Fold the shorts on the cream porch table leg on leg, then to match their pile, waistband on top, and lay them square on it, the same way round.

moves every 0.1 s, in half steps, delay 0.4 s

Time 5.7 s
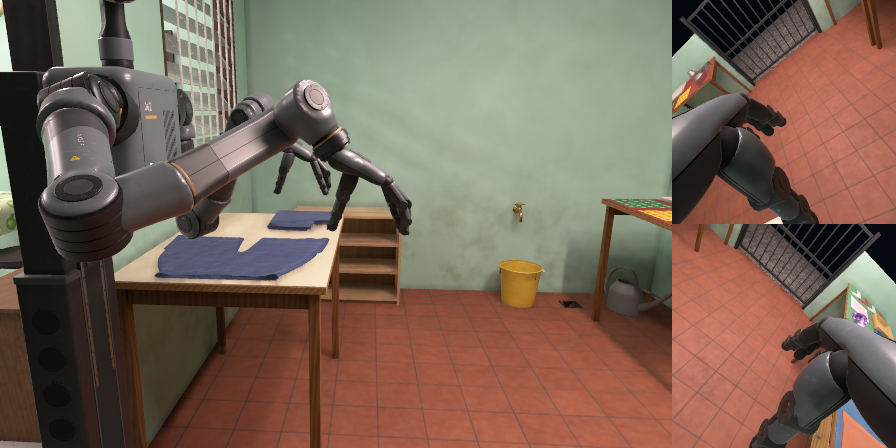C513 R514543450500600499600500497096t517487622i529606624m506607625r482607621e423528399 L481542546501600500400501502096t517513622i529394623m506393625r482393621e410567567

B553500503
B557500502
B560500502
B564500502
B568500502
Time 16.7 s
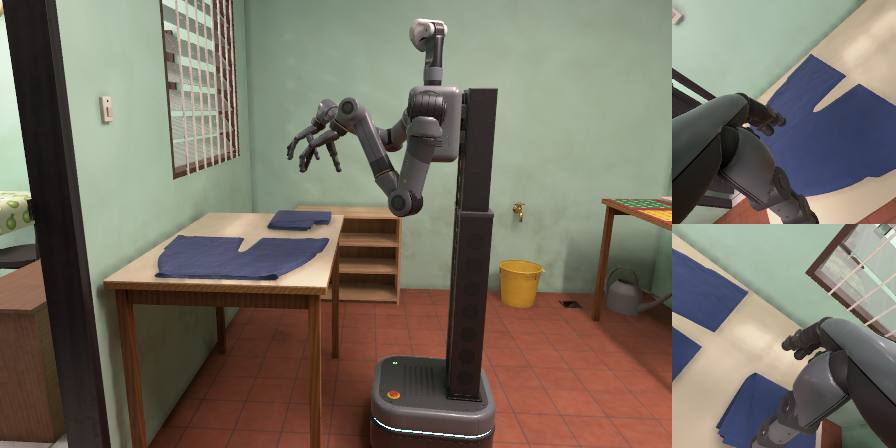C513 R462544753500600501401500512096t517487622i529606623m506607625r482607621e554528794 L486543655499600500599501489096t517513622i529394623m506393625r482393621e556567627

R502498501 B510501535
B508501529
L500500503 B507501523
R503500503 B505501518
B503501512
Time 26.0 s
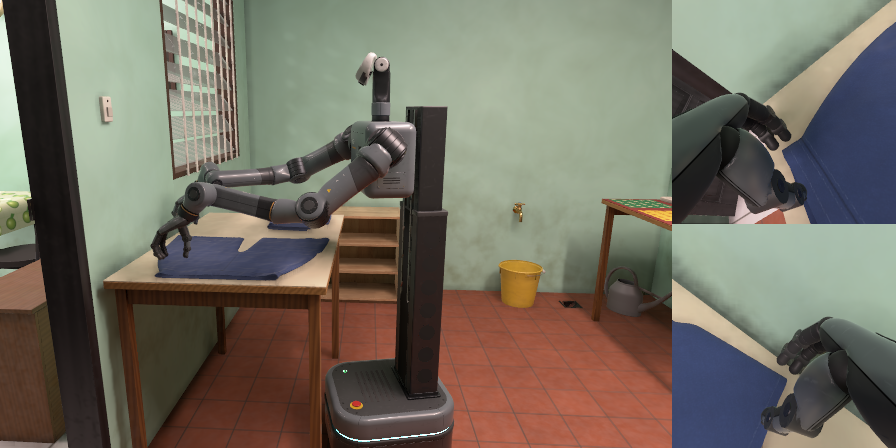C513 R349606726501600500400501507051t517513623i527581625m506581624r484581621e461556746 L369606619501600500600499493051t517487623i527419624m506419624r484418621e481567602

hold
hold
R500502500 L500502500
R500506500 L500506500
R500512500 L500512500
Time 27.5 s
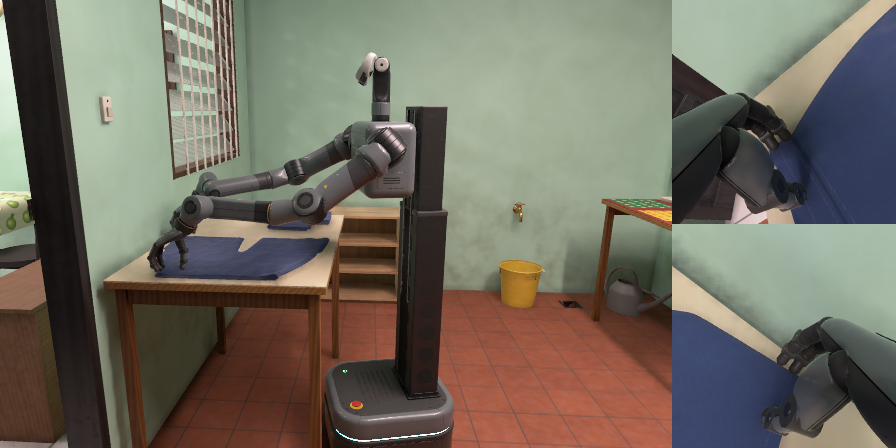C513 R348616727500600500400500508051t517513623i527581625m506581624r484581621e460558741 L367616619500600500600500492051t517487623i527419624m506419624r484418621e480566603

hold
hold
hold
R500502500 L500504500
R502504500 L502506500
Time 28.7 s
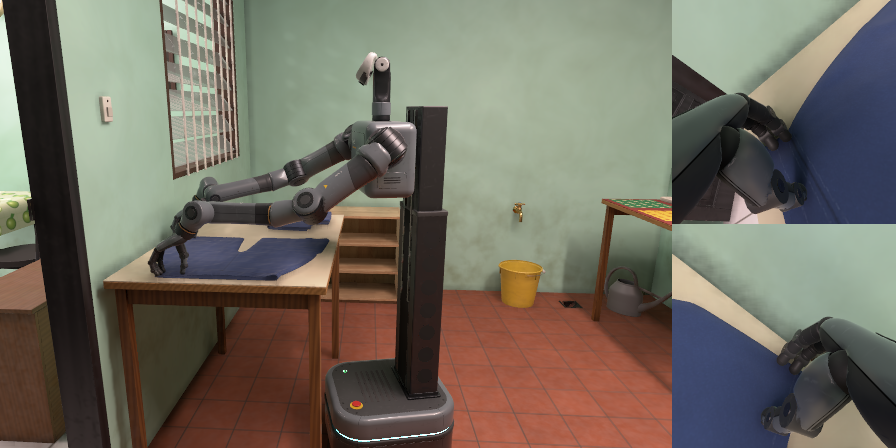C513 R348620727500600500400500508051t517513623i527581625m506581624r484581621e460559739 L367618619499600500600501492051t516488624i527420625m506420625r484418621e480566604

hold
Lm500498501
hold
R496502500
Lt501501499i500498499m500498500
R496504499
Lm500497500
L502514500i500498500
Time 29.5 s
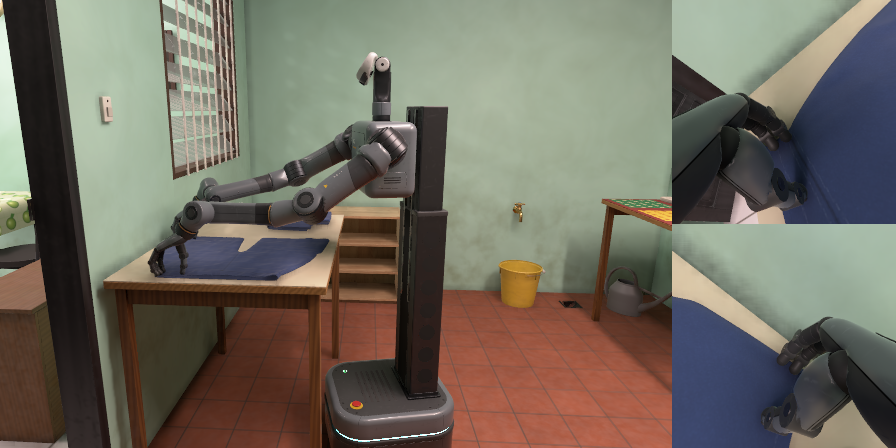C513 R348620727500600500400500508051t517513623i527581625m506581624r484581621e460558739 L367618619499600500600501492051t517487624i527420625m506420625r484418621e480566604

Lm500497501
Li500498501
R498506500 Lt501501501
R498508500
R498510500
R498510500 Lm500497502
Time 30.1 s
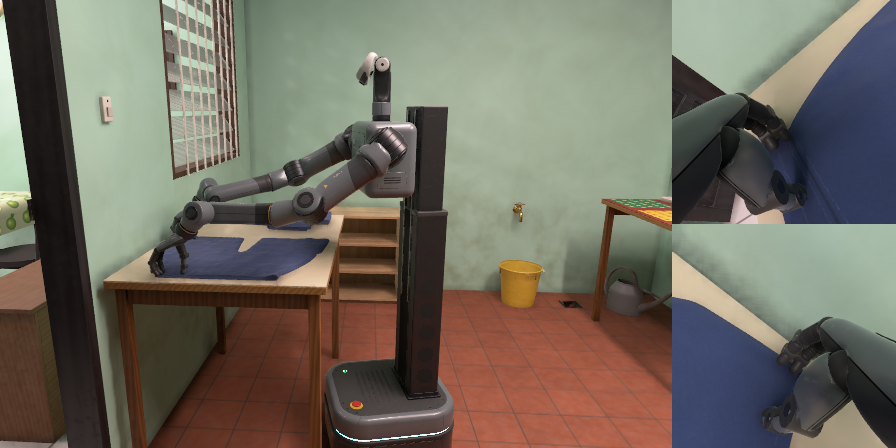C513 R348621727500600500400500508051t517513623i527581625m506581624r484581621e460558738 L367619619499600500600501492052t517488623i527419624m506419624r484418621e480566604

R498512500
hold
Rt500500501
hold
Rm500501501
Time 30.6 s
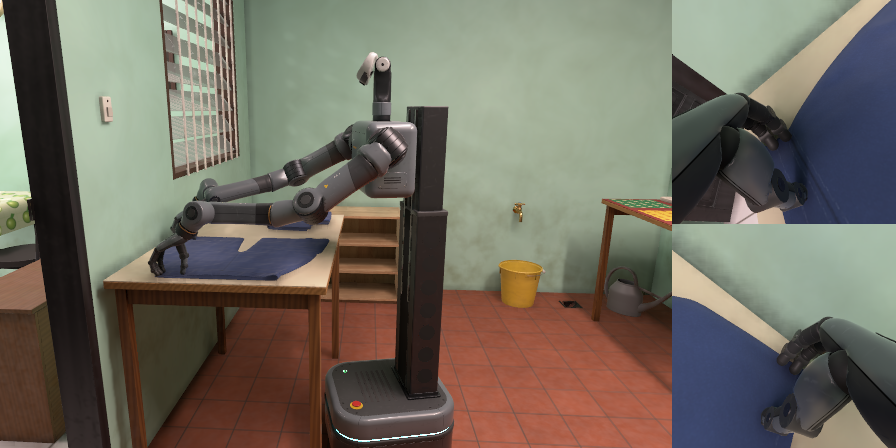C513 R348621727499600500400499508051t517513623i527581625m506581624r484581621e460558738 L367618619499600500600501492052t517487624i527419625m506419625r484418621e480566604

R500512500t500503500i500497500m500498500r500497500 Lt500498500i500502500m500502500r500503500
R502512500t500504500i500495500m500495500r500495500 L502516500t500495500i500505500m500505500r500505500
R504512500t501505500 L504514500
R504512501t501505500i500495500m500495500r500495500 L508514499i500505500m500505500r500505500
R504512501i500495500m500496500r500495500 L508514497t500496500i500505500m500505500r500505500
R506512501t501505500m500496500r500495500 L506514497t500496500i500505500m500505500r500505500
R506512501i500495500m500496500r500495500 L506514499t500496500i499505500m500505500r500505500
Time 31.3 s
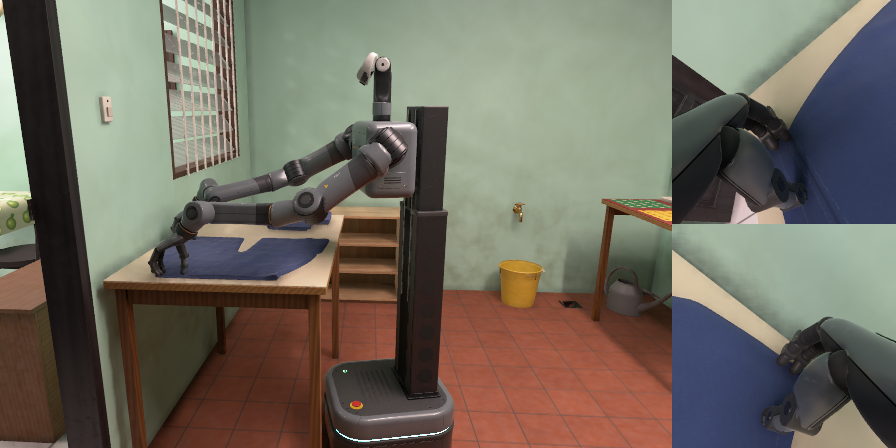C513 R348621727500600500400500508047t516514624i526578625m506578624r485578621e460559738 L367618620499600500600501492049t517486624i526421625m506421625r485422621e480566603

R504512500t500504500i500495500m500496500r500495500 L508514499t500496500i499505500m500505500r500505500
R504512500t500504500m500496500r500495500 L508514497t500496500i499506500m500505500r500505500
R506512501t500505500i500495500m500496500r500495500 L508514497t500495500i499506500m500505500r500505500
R506512501t501505500i500495500m500496500r500495500 L508514497i499506500m500505500r500505500
R506512501t501505500i500495500m500496500r500495500 L508512497t500495500i499507500m500505500r500505500
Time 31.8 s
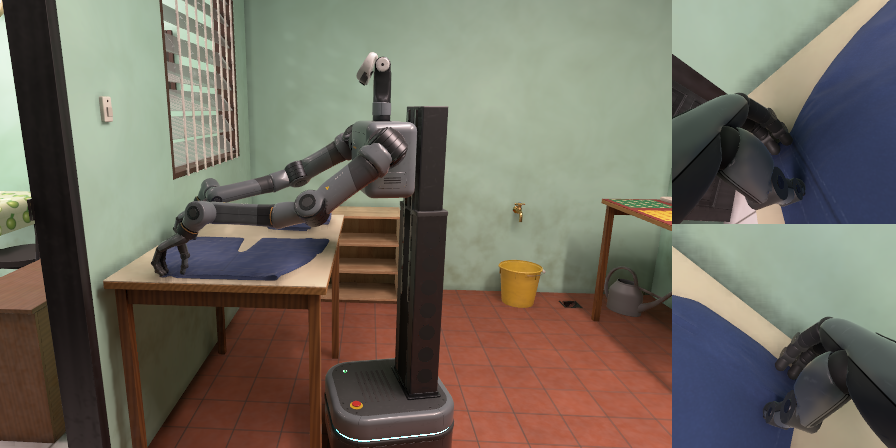C513 R350621727500600500400500508035t516520624i526571625m506572624r485570621e461560740 L368618620499600500600501492037t516481624i526426625m506428625r485429621e481568602

R506512501t501505500i500495500m500496501r500494500 L508512497t500495500i499507499m500505500r500505500
R506512501t500505500i499495500m500496501r500494500 L506514497t501495500i499507499m500505500r500505500
R506512501t500505500i499494500m500496500r501494500 L508512497t501495500i499507499m500505500r500505500
R506512501t500505500i499494500m500495500r501494500 L508512497t501495500m500505500r500505500
R506512501t500505500i499493500m500495500r501494500 L506512497t500495500i500505500m500505500r500505500
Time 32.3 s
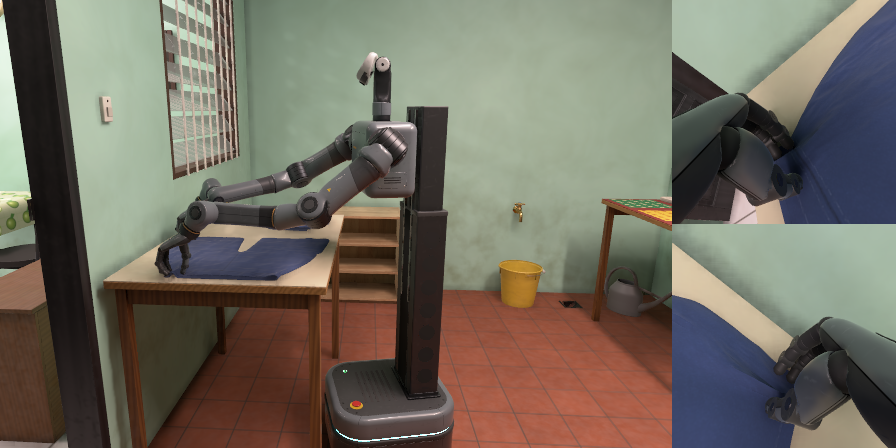C513 R351621727500600500400500508024t516525624i525566625m506566624r486563621e463561743 L370618619499600500600501492026t516475624i525432625m506434625r486436621e483569601

R506512501t500506500i499493499m500495500r501494500 L506512497t500495500i500505500m500505500r500506500
R506514501t500506500i499492499m500494500r501494500 L505512495t500494500i500505500m500505500r501506500
Rt500507500i499492499m500494500r501494499 L505512495t500494500i499506500m500505500r501506500
Rt500508500i499493500m500494500 Lt500493500i499507500m500505500r501506500
Rt500503499i500498499m500494500 Lt500492499i499507499m500506500
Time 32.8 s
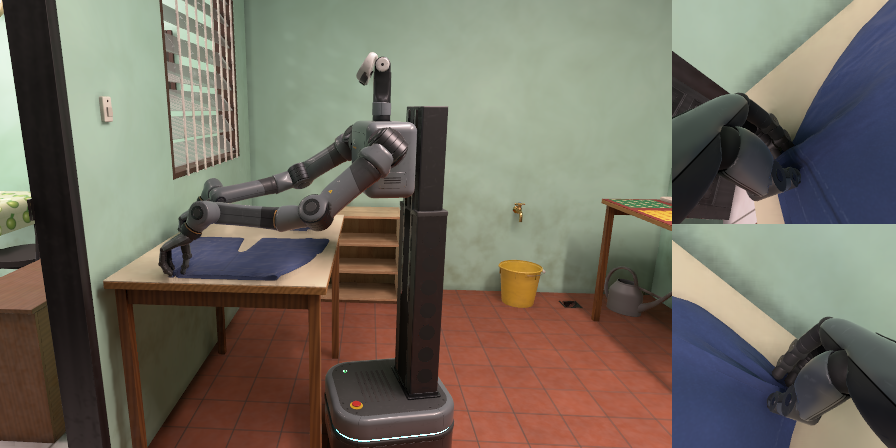C513 R353621726499600500400499508013t517530624i525560626m506560625r487554621e464562744 L371618619499600500600501492013t516469624i525439625m506441624r487444621e484570600

Ri500499499m500494500 Lt500496499i500503499m500506500
Ri500500499m500493499 Lt501493498i500506498m500502499
Rt501521494i499490496m500496497 Lt502479493i499513496m500505497
Rt503535487i499483493m500493495 Lt504466486i498520492m500508495
Rt505545479i498477489m500491493 Lt506458479i498524489m500512494
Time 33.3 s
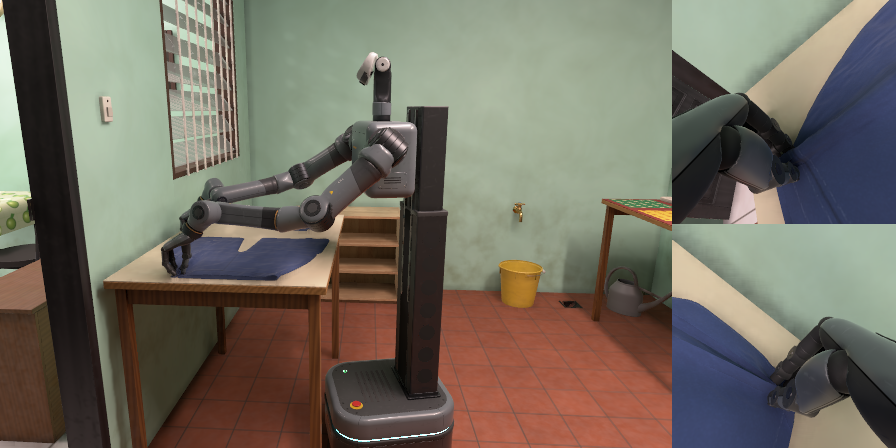C513 R353621726499600500400499508004t517532625i524552625m506553626r487548621e464562745 L372618619499600500600501492005t516466625i524443626m506446626r487451622e485571600

Ri498478489
R498512502m500489494 L498510496
R498504502 L498504496
R498492502t506542479 L500496498i498524488
R500478502 L500488498
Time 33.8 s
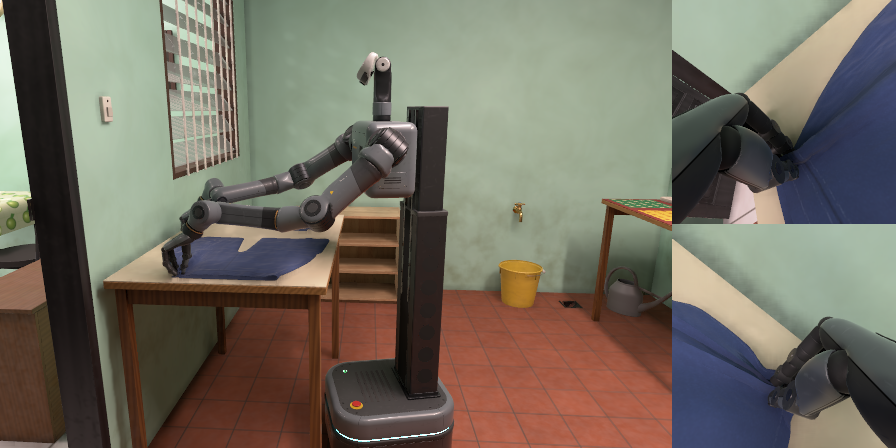C513 R353621726499600500400499508001t517534625i524550625m506553625r487547621e465563745 L372618619499600500600501492001t517463624i524446625m506447625r487452621e485571600

R504464501i498476488e501490522 L502480498
R508452499 L504472500
R512444499 L508470499
R516440498 L508468499
R520436498 L510466499
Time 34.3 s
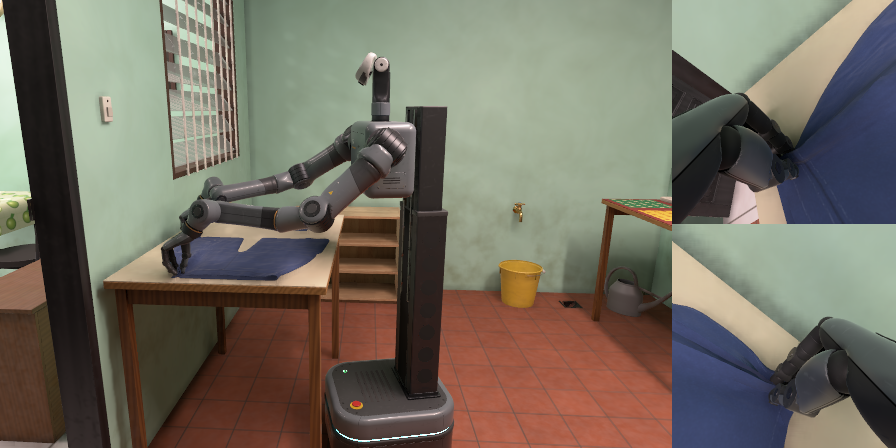C513 R353618726500600500400500508001t517535625i524552625m506553625r487547621e465562748 L372617619500600500600500492000t517463624i524446625m506447625r487452621e485571599

R526432499 L514462500
R532430498 L518462500
R538432495 L520462500
R540438495 L520466498
R540442495 L522468497
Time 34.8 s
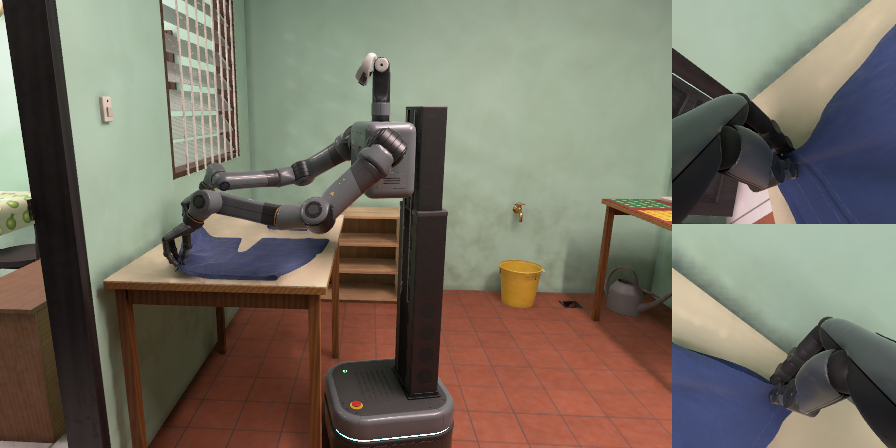C513 R357602725500600500400500508001t517535625i524552625m506553625r487547621e467559755 L375608619500600500600500492000t517463624i524446625m506447625r487452621e486572596

R542448495e514488529 L522472499
R540456497 L520476500
R536464498 L518480500
R530472496 L516484500
R524476497 L514488498
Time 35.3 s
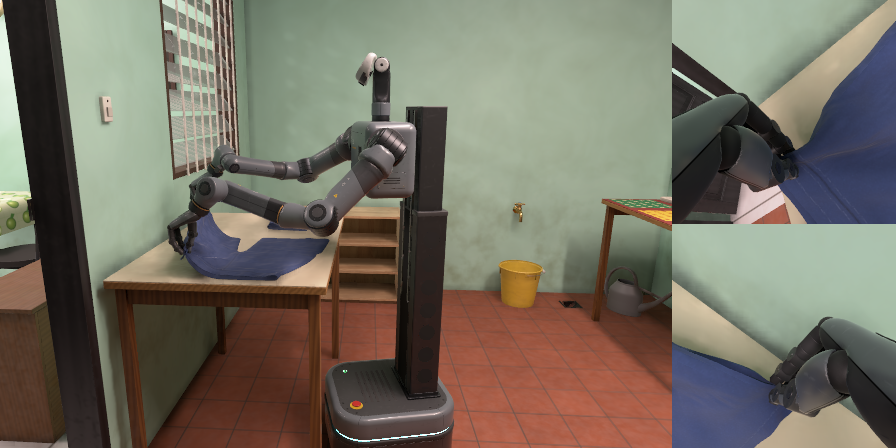C513 R369584724499600500400499508001t517535625i524552625m506553625r487547621e471557763 L381598619500600500600500492000t517463624i524446625m506447625r487452621e489573593

R518486498 L510492499
R510492499 L506496499
hold
hold
hold
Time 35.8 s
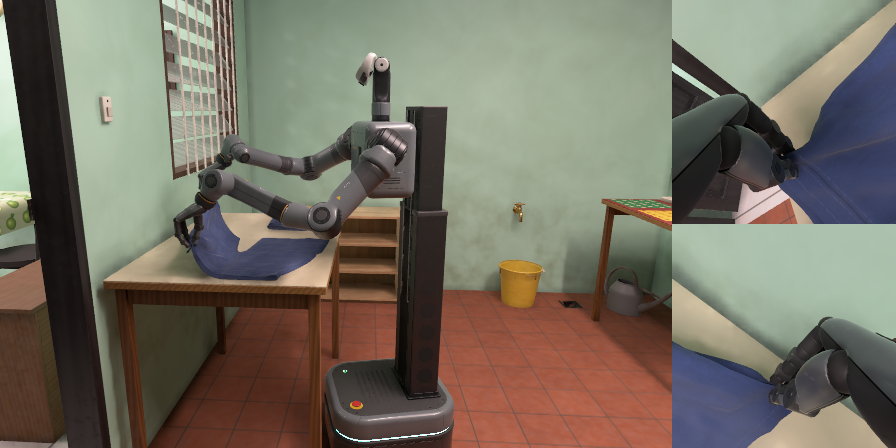C513 R376576723500600500400499508001t517535625i524552625m506553625r487547621e474556767 L385594619500600500600500492000t517463624i524446625m506447625r487452621e491575592

hold
hold
R504498500
hold
R502498502
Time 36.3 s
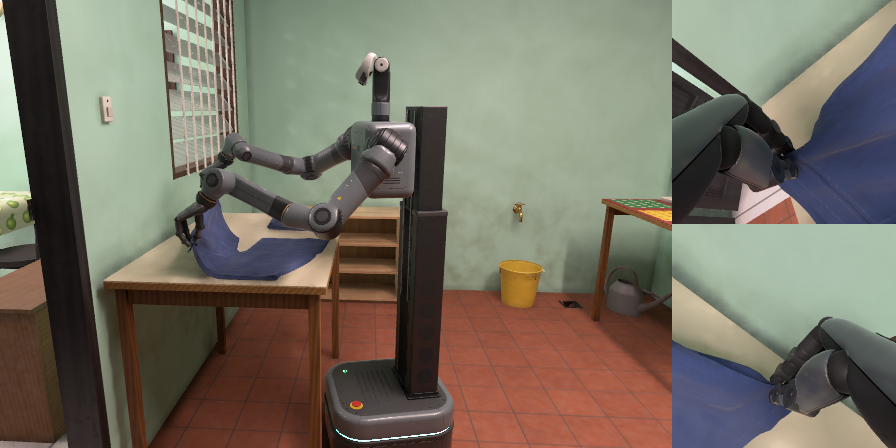C513 R377576723500600500400500508001t517535625i524552625m506553625r487547621e474556767 L385594619500600500600500492000t517463624i524446625m506447625r487452621e492575592

hold
hold
hold
hold
Le501494494
hold
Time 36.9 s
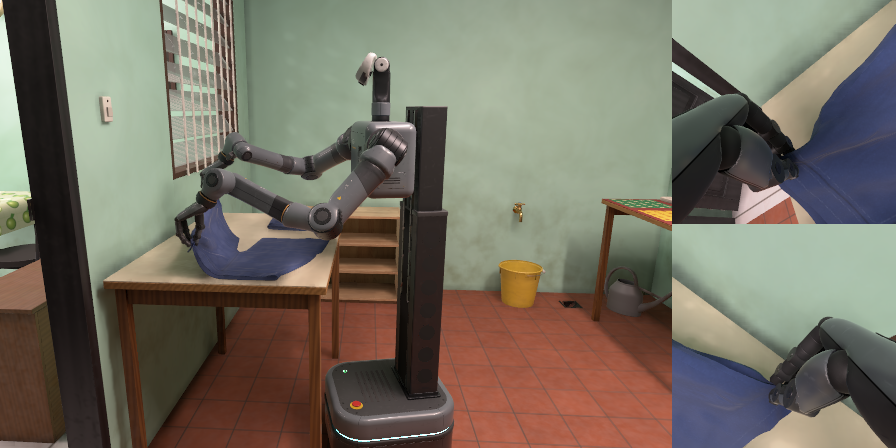C513 R377576723500600500400500508001t517535625i524552625m506553625r487547621e474556768 L385594619500600500600500492000t517463624i524446625m506447625r487452621e491575592

Re502492500 Le504490500
Re504488500 Le506488501
R500500500e506484499 L500500500e506484501
Re506484499 Le506482501
Re506482499 L502502500e508480501
Re508480499 Le508478503
Re508478499 Le508474503
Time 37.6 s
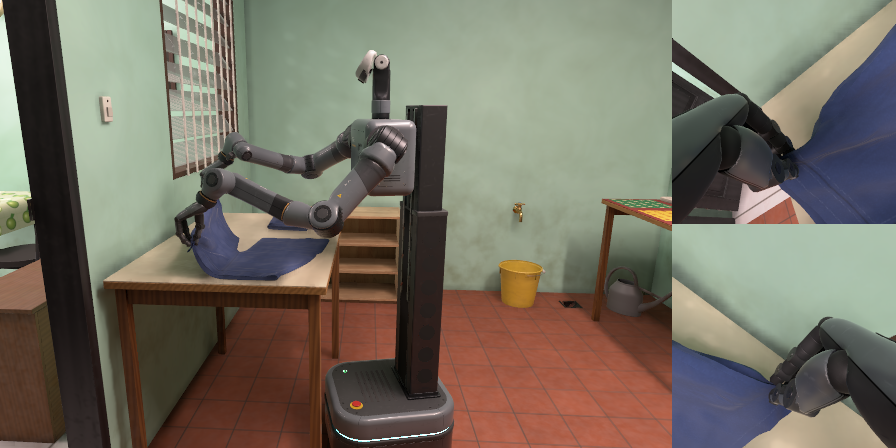C513 R377576723500600500400500508001t517535625i524552625m506553625r487547621e475554768 L385594619500600500600500492000t517463624i524446625m506447625r487452621e492572591

Re508476499 Le508472503
Re508474497 Le509470505
Re508472497 Le509468505
R502500498e508472497 Le509466505
Re507472495 L502500500e509466505
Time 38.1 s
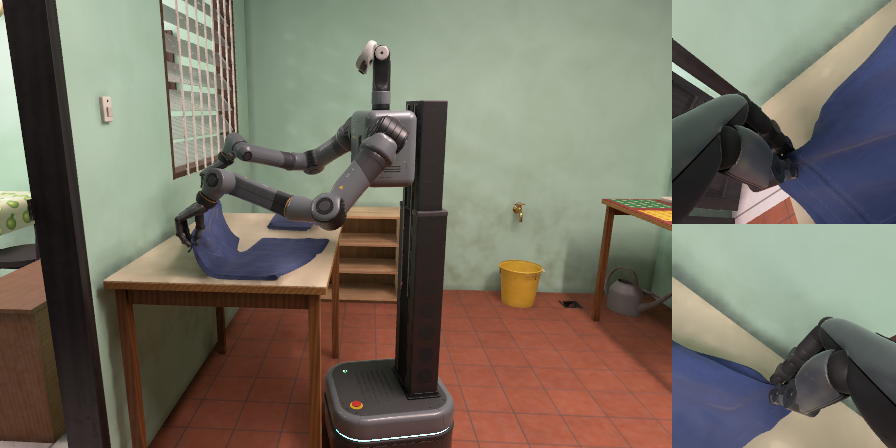C513 R377576723500600500400500508001t517535625i524552625m506553625r487547621e477548767 L385594619500600500600500492000t517463624i524446625m506447625r487452621e494565592

Re507472495 Le507466505
R500500500e507472495 L502500500e507466505
Re507472495 Le507466507
Re507472495 Le505466507
Re505472493 Le503466508
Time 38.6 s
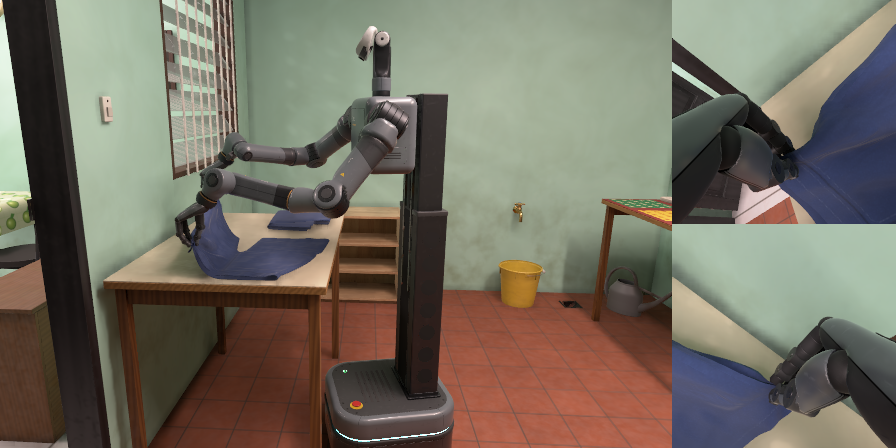C513 R377576723500600500400500508001t517535625i524552625m506553625r487547621e479541766 L385594619500600500600500492000t517463624i524446625m506447625r487452621e496556593

Re505472493 Le503464508
Re505470493 L502498500e503464508
Re505470493 Le501462508
Re505470491 Le501462508
Re505472491 Le499462510
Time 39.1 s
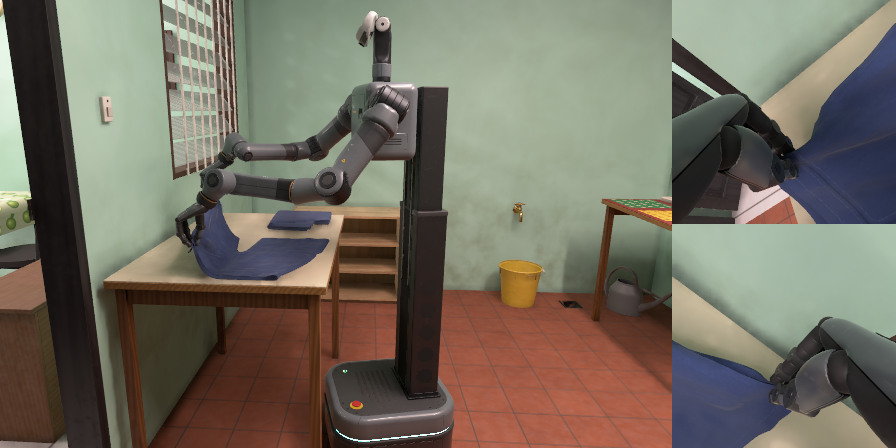C513 R377576723500600500400500508001t517535625i524552625m506553625r487547621e481533765 L385594619500600500600500492000t517463624i524446625m506447625r487452621e497546595

R500498500e505470491 Le499462510
Re503472492 L502498500e497462510
Re503476492 Le497470508
R502498498e501482494 Le499476506
Re501486496 Le499482504
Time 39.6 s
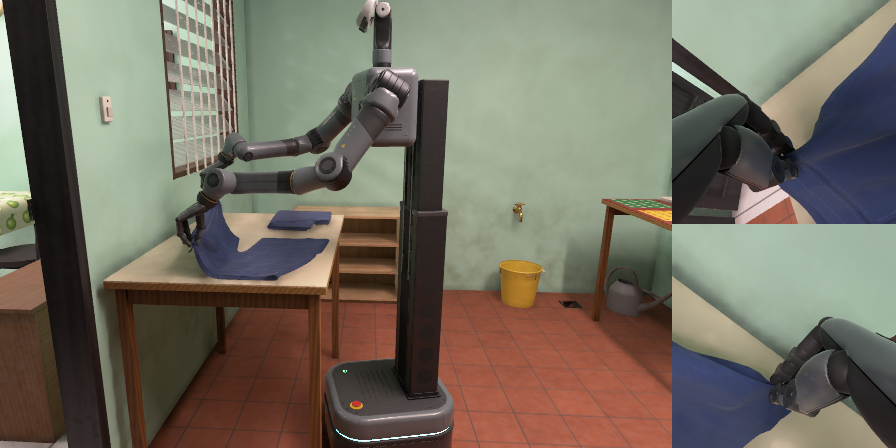C513 R377576723500600500400500508001t517535625i524552625m506553625r487547621e482525763 L385594619500600500600500492000t517463624i524446625m506447625r487452621e497536598

hold
Re500492498 L500498500e498490502
Le500492502
hold
hold
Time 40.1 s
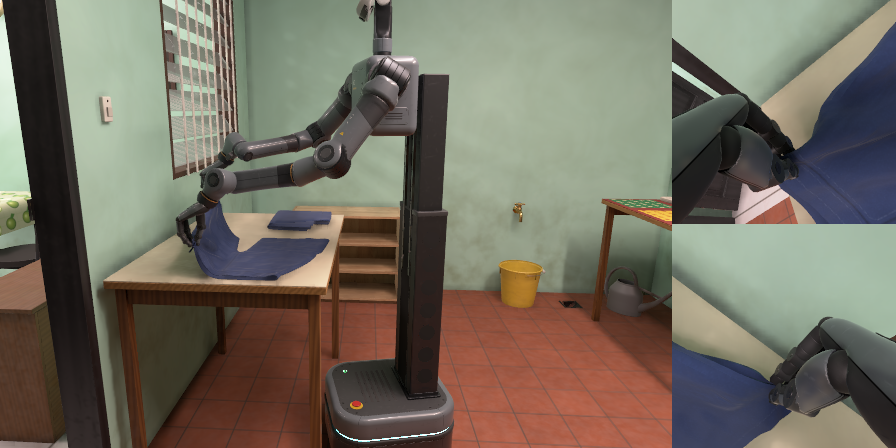C513 R377576723500600500400500508001t517535625i524552625m506553625r487547621e483520761 L385594619500600500600500492000t517463624i524446625m506447625r487452621e496530600

hold
R502492500 L504496500
R506488499498502500500 L506492499500502500500
R514486500 L508490499
R522484499 L510490499
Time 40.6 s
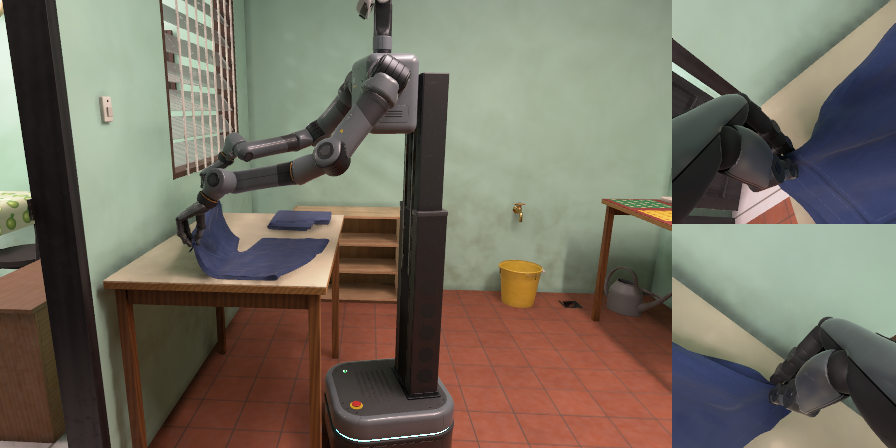C513 R377576723500600500400500508001t517535625i524552625m506553625r487547621e483520761 L385594619500600500600500492000t517463624i524446625m506447625r487452621e496529600

R528480499 L516488498
R534476498 L520488498
R542476497500500498500 L522486499
R548474496 L526484499
R556474493 L530484496
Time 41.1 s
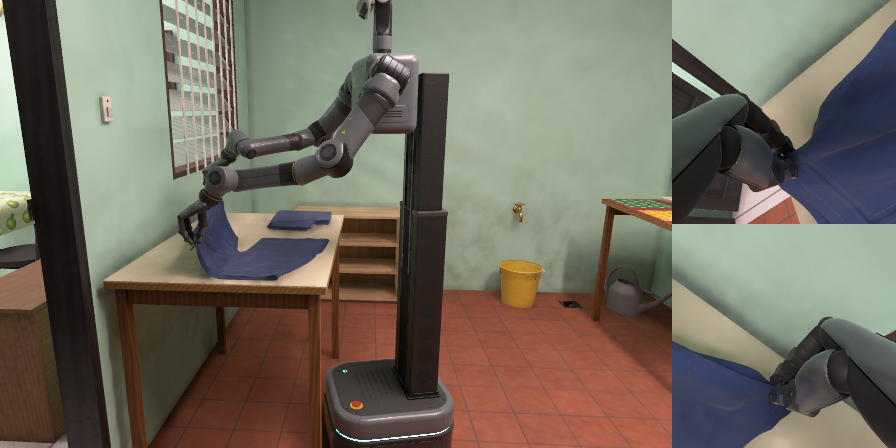C513 R382572723500600499400500509001t517535625i524552625m506553625r487547621e486520764 L388592618500600500600500491000t517463624i524446625m506447625r487452621e499530598

R564474494 L534486496
R570476493 L538486497
R574480495 L540488497
R578484494e548492530 L542492497
R582490494e550490530 L544494497
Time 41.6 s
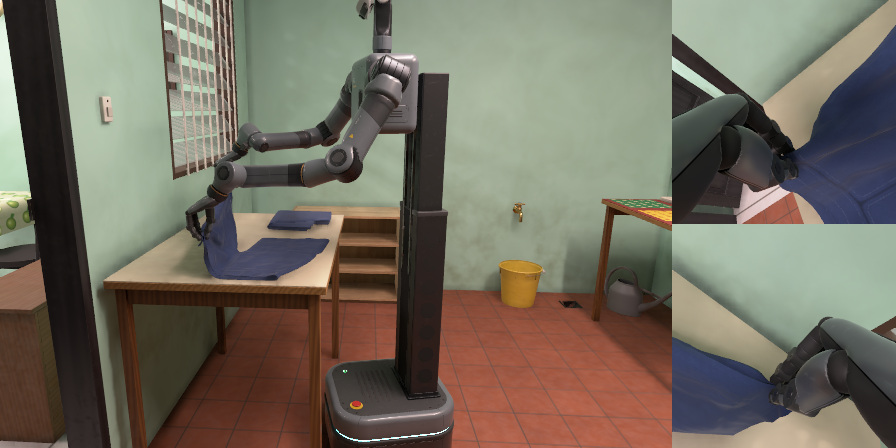C513 R397565721500600499400500509001t517535625i524552625m506553625r487547620e495520771 L396588618500600500600500491000t517463624i524446625m506447625r487452621e507534594

R584498492 L546498496
R586502491 L546500496
R586508493 L546504494
R584514494 L546508494
R582522494 L544512497
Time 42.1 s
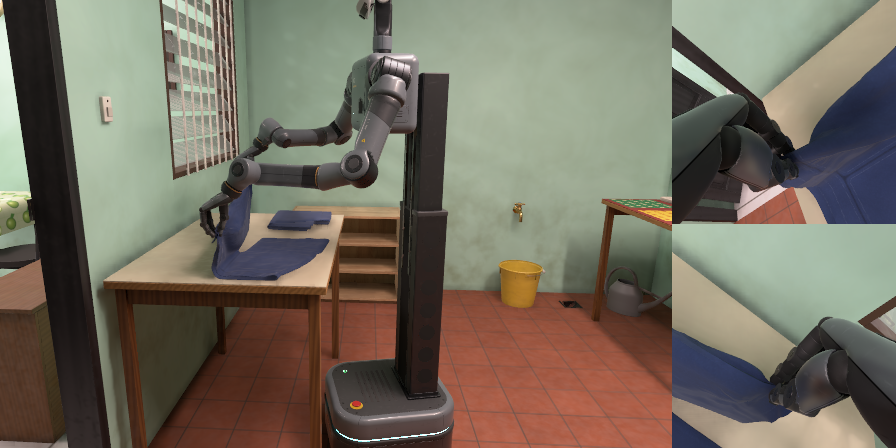C513 R419562719500600500400500509001t517535625i524552625m506553625r487547620e509518778 L408587617500600500600500491000t517463624i524446625m506447625r487452621e518537590

R578526494 L542514497
R572532495e555490507 L540516495
R568534496e549488506 L536518496
R562536494e547492502 L532520498
R556538495e544494499 L530520496
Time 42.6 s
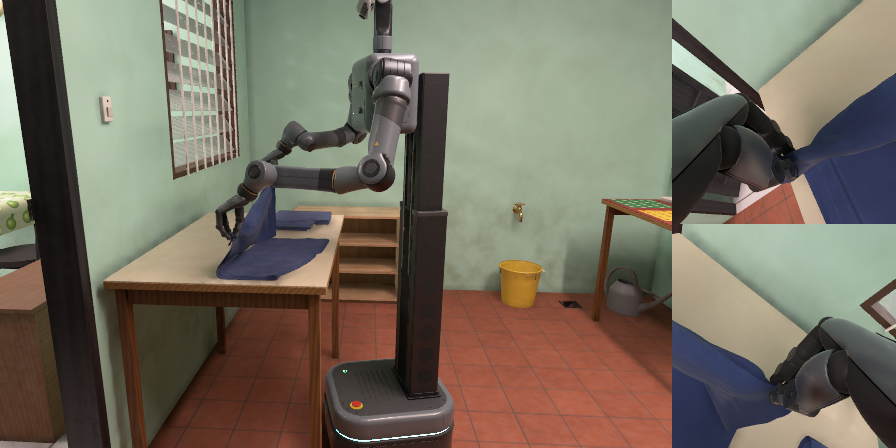C513 R441567718500600500400500509001t517535625i524552625m506553625r487547620e526517782 L420590616500600500600500491000t517463624i524446625m506447625r487452621e529539588

R548538498e540496497 L526518497
R542538499e534496496 L524520497
R536534498e528498495 L520518498
R530530498e522498495 L516516498
R524526497e518500496 L512512499
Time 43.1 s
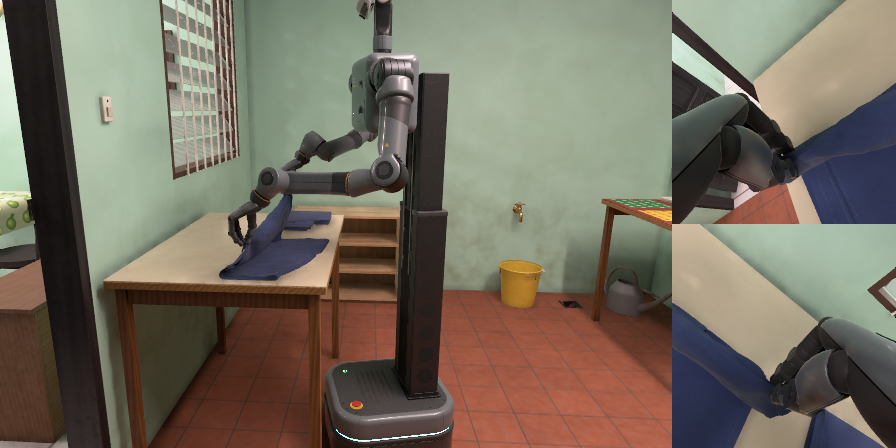C513 R455576717500600500400500508001t517535625i524552625m506553625r487547620e538515782 L427594615500600500600500491000t517463624i524446625m506447625r487452621e538540587

R518520498e514500496 L510510499
R512514501e508500499 L506508497
R506508501e504500500
R502504500e502500500
L500500500
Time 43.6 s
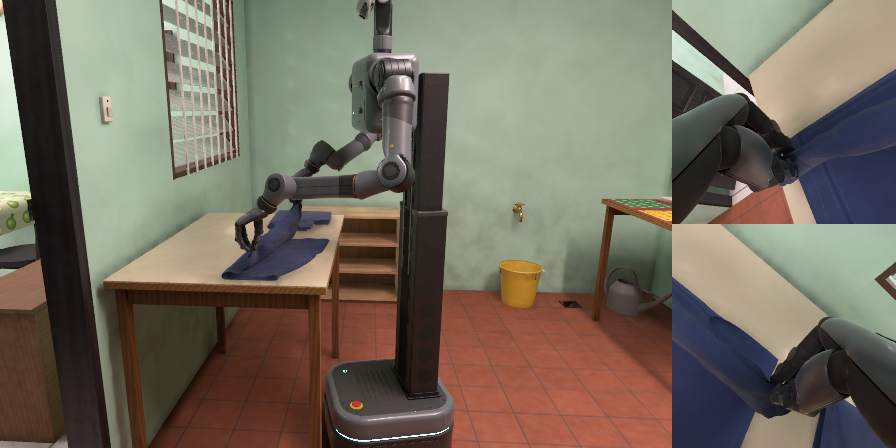C513 R463584716500600500400500508001t517535625i524552625m506553625r487547620e544515781 L431598615500600500600500491000t517463624i524446625m506447625r487452621e542540588

hold
hold
hold
hold
R498496502500500502500 L500498500500500502500
R496492500500500504500 L498496500500500504500
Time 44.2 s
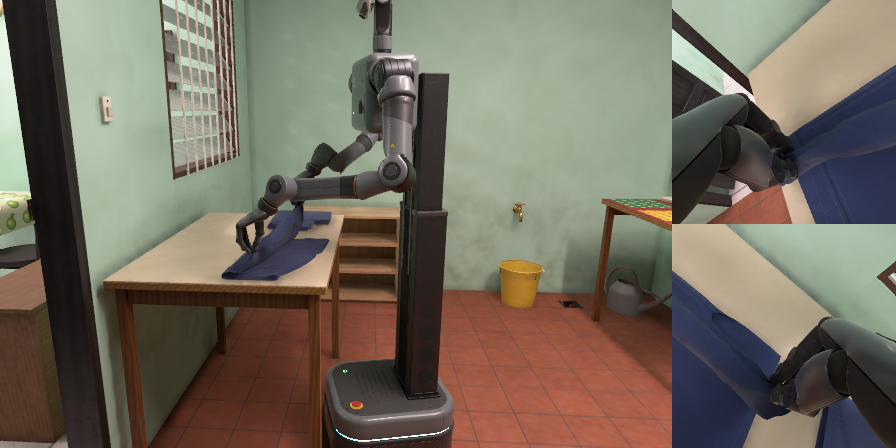C513 R463586716500600500400500508001t517535625i524552625m506553625r487547620e545515780 L432599615500600500600500491000t517463624i524446625m506447625r487452621e542540588

R492488501501500506500 L496494500501500508500
R488484501501500510500 L494492501501500510500
R482480502500500514500 L492490501502500514500
R476476503500500516500 L490490501502500516500
R470474504502500520500 L488488501500500520500
R466472502503500522500 L486488502501500522500
R464474502501500524500e498506496 L486488502503500522500
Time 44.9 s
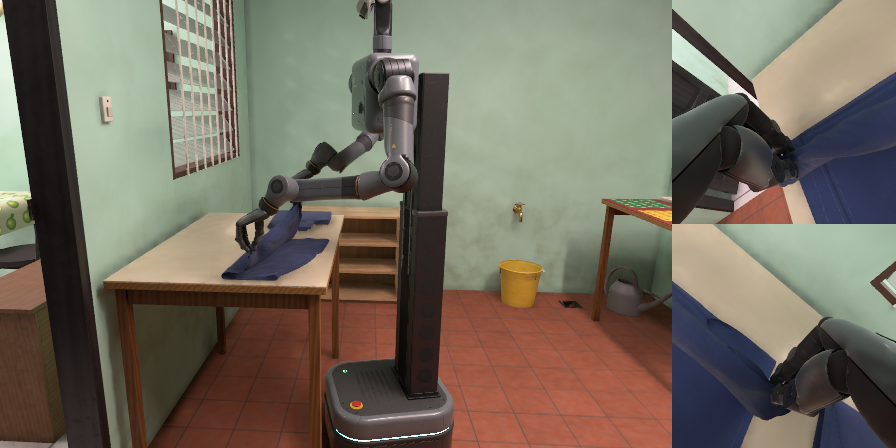C513 R460582716493600500401493508001t517535625i524552625m506553625r487547620e546515780 L430598615492600501599508491000t517463624i524446625m506447625r487452621e544540589

R462476503501502524500m500488493e496506497 L484490502503500524500
R460478503503500524500 L484492502501498526500
R458480503503500526500 L482490502501498526500
R460484503501500526500 L484494502503500524500
R460486505501500524500 L482494502503500524500
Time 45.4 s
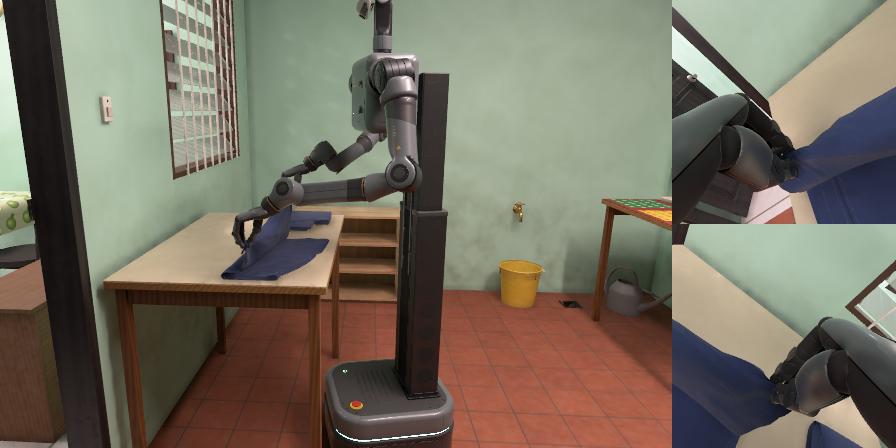C513 R450575717473596502404473508000t517536624i524552626m506553625r487547620e546516779 L425594615473596503596527491000t517463624i524446625m506447625r487452621e549541593

R462488503501500522500 L484496500501500522500
R466492502500500518500m500487493 L486496502500500518500
R472494501502500516500e485510496 L488496501502500516500
R476494501502500514500 L490498501502500514500
R484496502501500508500 L494500501501500510500
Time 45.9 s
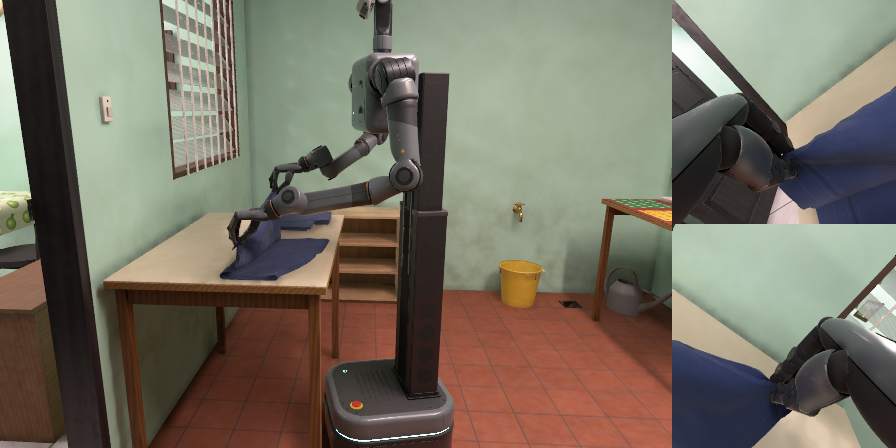C513 R439571718452588504413452508000t517536624i524553626m506553625r487547620e544520776 L420592616452588504587548492000t517463624i524446625m506446625r487452621e551543605

R490498501501500506500 L496500500
L498498500500500502500
hold
hold
hold
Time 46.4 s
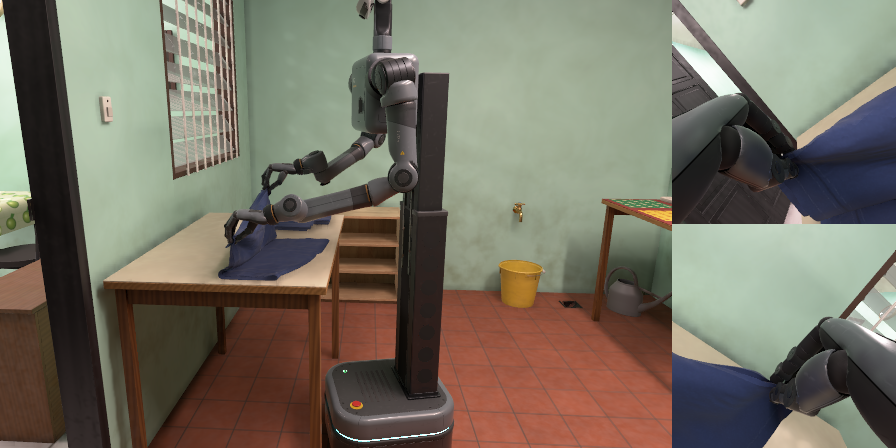C513 R433569718444583505418444507000t517537624i524553626m506554625r487547620e542522775 L417592616443582505582557493000t517462624i524446625m506446625r487452621e550544612

hold
hold
hold
hold
hold
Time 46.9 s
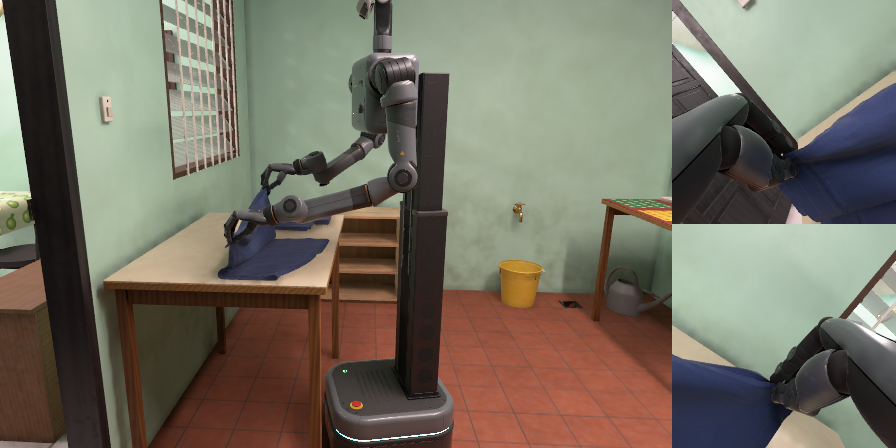C513 R433569718443582505418443507000t517537624i524553626m506554625r487547620e542522775 L417591616443582505582557493000t517462624i524446625m506446625r487452621e550544612

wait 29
R494498501 L496500500
R488496501 L492498501
R476494503 L486496500
R466492504 L480496500
R458490503 L476496501
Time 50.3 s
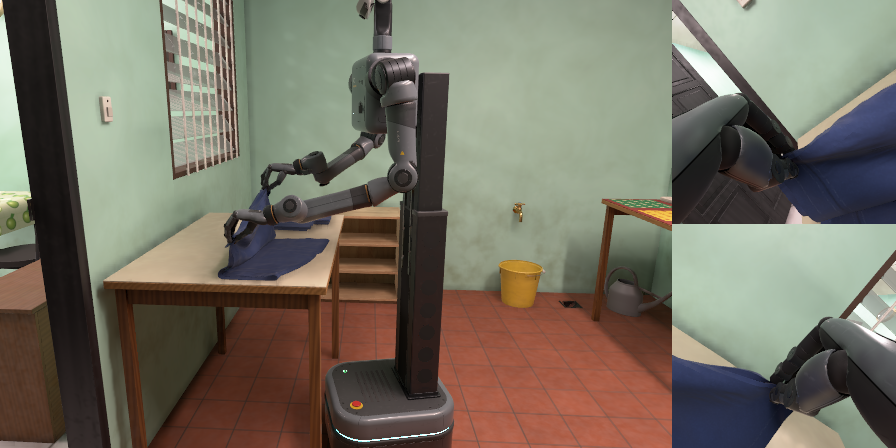C513 R432569718443582505418443507000t517537624i524553626m506553625r487547620e541522775 L417591616443582505582557493000t517462624i524446625m506446625r487452621e549544612

R452488504 L472494501
R450488504e462508499 L470494502
R452488504e462506499 L470494502
R456488503e466504498 L474496501
R462490505 L478494501
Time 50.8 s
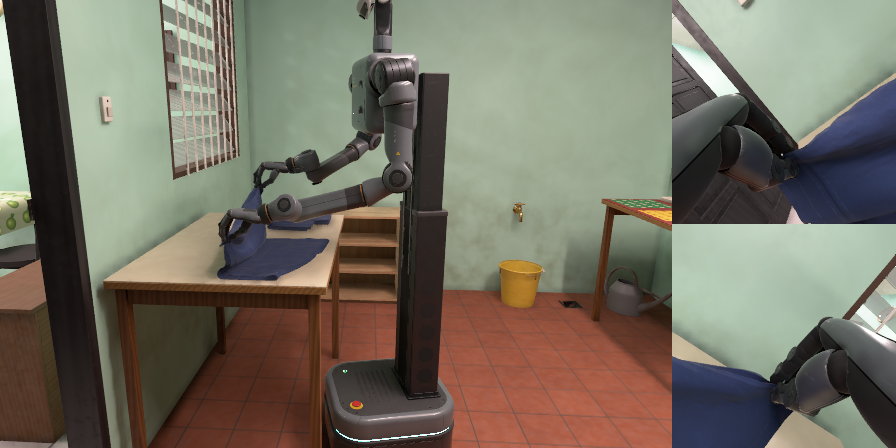C513 R423567719443582505418443507000t517537624i524553626m506553625r487547620e535525774 L411590616443582505582557493000t517462624i524446625m506446625r487452621e544545612

R474492503 L486496500
R486496502 L492498501
hold
R504502500 L502500500
R510510499 L504504500
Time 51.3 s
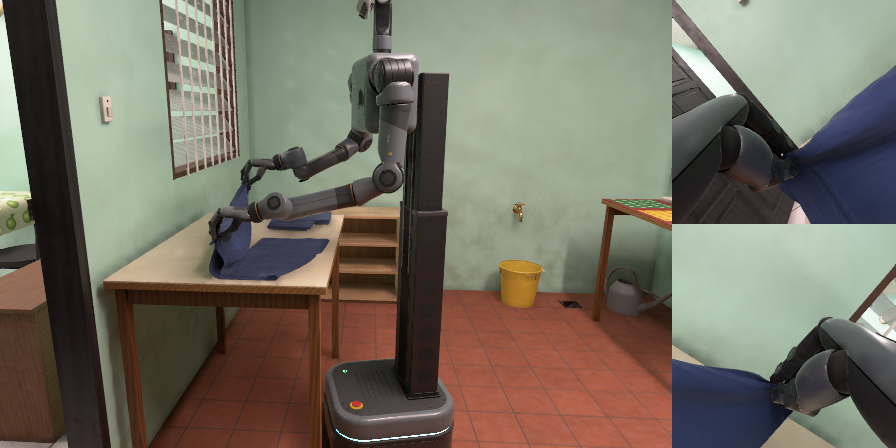C513 R411565720443582505418443507000t517537624i524553626m506553625r487547620e527526773 L405589617443582505582557493000t517462624i524446625m506446625r487452621e538545611

R514516498 L506506499500500502500
R518518498500500502500 L510508499
R522522499 L512512499500500502500
R526528499498500502500 L514514498
R530532498 L516514498500500502500
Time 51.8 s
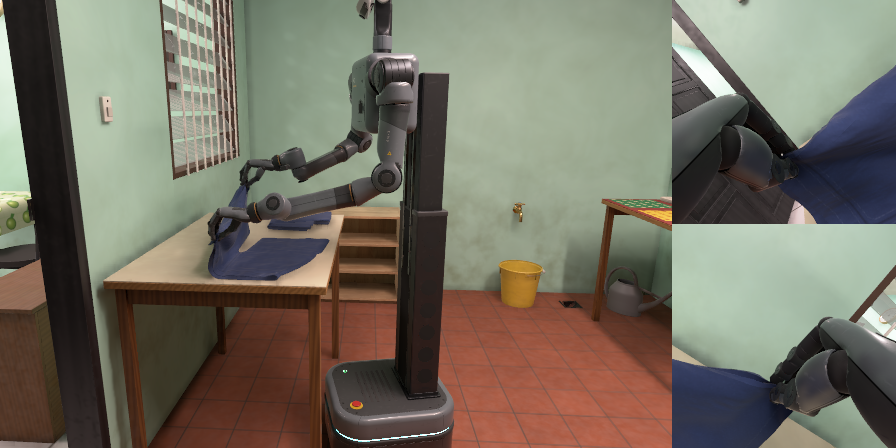C513 R412567720443582505418443507000t517537624i524553626m506553625r487547620e528527773 L405590617443582505581558493000t517462624i524446625m506446625r487452621e538545612

R534536498500500502500 L516514498
R536538498e518500500 L518516498500500502500
R540540497500500502500e518498500 L520518498500500504500
R542540497500500504500e518498498 L522520497
R546542496 L522518497500500502500
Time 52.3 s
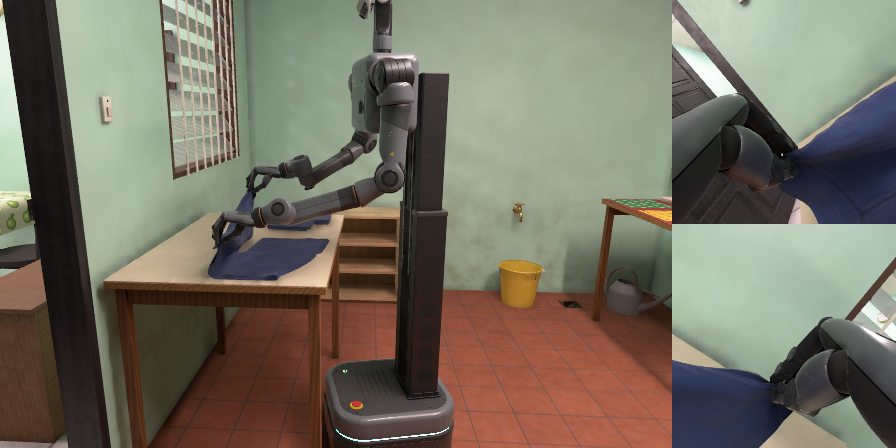C513 R421576720441581505419441507000t516537624i524553626m506553625r487547620e533527771 L409594616441581505580559493000t517462624i524446626m506446625r487452621e541545615

R546542496500500502500 L522518497500500502500
R546540494500500502500 L522518497500500504500
R546540496500500502500 L524518497
R548540496500500502500 L524518499500500502500
R546538496500500502500 L522516499
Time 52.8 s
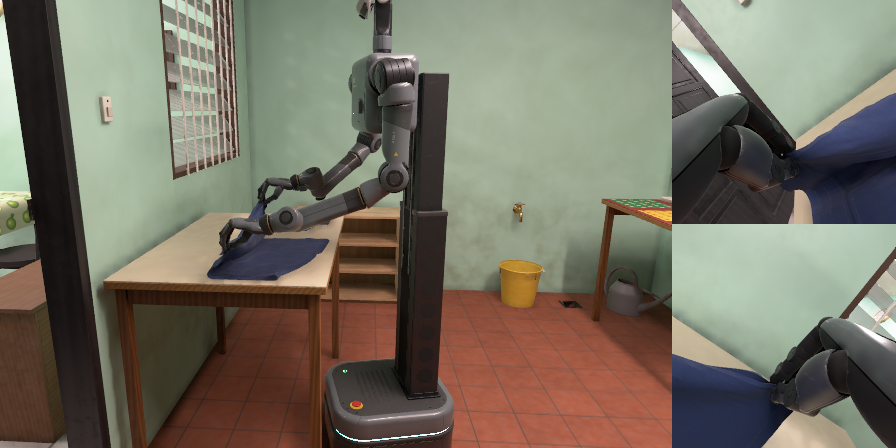C513 R431586719440579505421439507000t516537624i524553626m506553625r487547620e539527771 L414599616439579506579561493000t517462624i524446626m506446625r487452621e544545617

R546534496500500502500 L522516497500500502500
R542532497500500502500 L522514497
R540530495 L520512498500498502500e514498498
R538526497500500502500 L518512498e512500497
R534522498 L516510498500500502500
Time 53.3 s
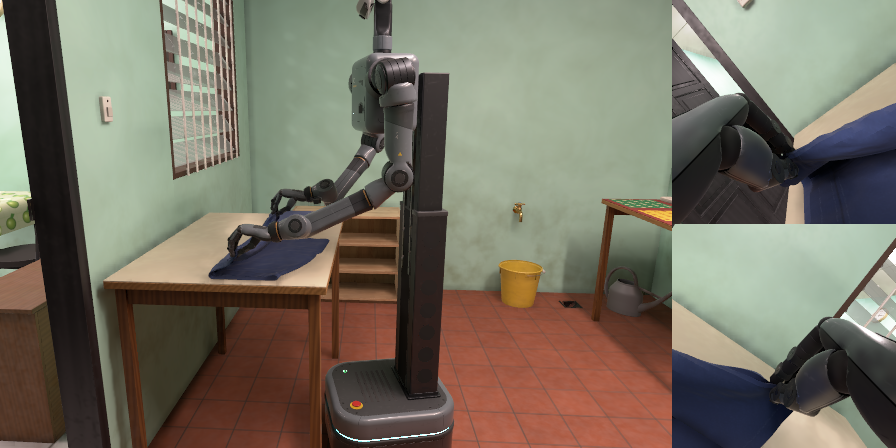C513 R444596718438578505422437507000t516537624i524553626m506553625r487547620e543527770 L420603615438578506578563493000t517462624i524446626m506446625r487452621e548544619

R528520499 L514508498
R524516497 L512506499
R520512498 L510506499
R512508499 L506504499500500502500
R506504501500500502500 L504502500
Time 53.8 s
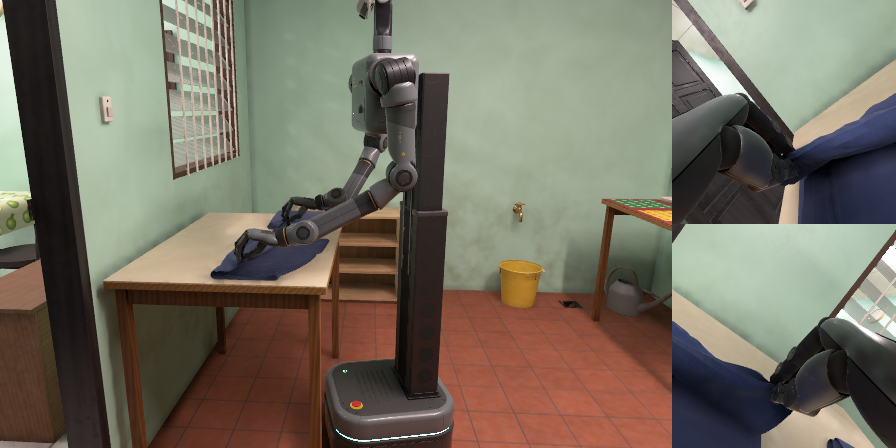C513 R453603717437577505423436507000t516537624i524553626m506553625r487547620e545527768 L425606615436577506577564493000t517462624i524446626m506446625r487452621e551544619

R504502500
R502500500500500500500
hold
hold
hold
